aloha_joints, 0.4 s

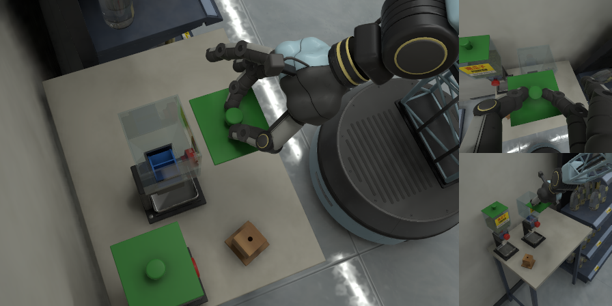R joints -55 23 -59 121 46 8 66, 752 -8 400, 65 -18 -74, -26 -97 1, 21, tips 0 -24 175, 30 95 176, 0 20 177, -30 94 176. Torso joints 583. Camera 926 232 1075, -19 -27 -94, -92 39 8
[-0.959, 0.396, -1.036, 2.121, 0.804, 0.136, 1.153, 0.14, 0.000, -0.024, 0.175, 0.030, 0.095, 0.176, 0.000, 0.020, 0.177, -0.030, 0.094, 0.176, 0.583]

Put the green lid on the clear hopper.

[-0.873, 0.426, -0.974, 2.059, 0.818, 0.159, 1.136, 0.04, 0.000, -0.003, 0.166, 0.030, 0.095, 0.176, 0.000, -0.013, 0.161, -0.030, 0.094, 0.177, 0.583]
